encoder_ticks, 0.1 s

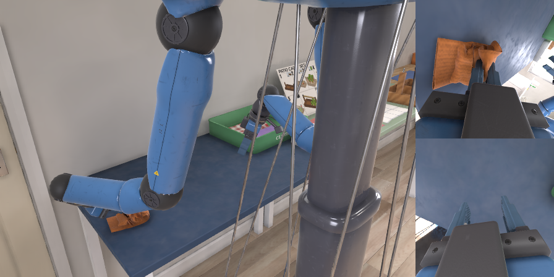R joints 12 -17 128 16 -96 -43, 385 -216 945, 30 22 -93, 58 -81 0, 60. L joints 29 9 76 43 -105 -22, 445 247 862, 3 -74 -68, 3 -68 74, 11. Torso joints 766. Base. Camera -395 552 1477, 72 -56 -41, -62 -78 -4
2182,1859,3500,2232,961,1554,60,2374,2152,2910,2539,850,1795,11,766,0,0,2048

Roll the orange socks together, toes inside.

2181,1859,3500,2231,961,1555,60,2375,2152,2916,2537,846,1798,31,766,0,0,2048
